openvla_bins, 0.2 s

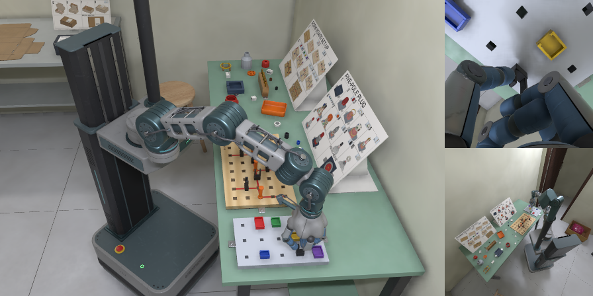R 239 291 1140, 0 75 66, 100 -4 5, 21, tips 0 -20 158, -15 0 129, 0 20 158, 23 0 97. Base. Camera 1042, 1 -75 -66

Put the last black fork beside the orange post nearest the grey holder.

128 127 127 128 128 128 9 128 129 127 128 128 128 128 128 127 128 128 128 128 128 128
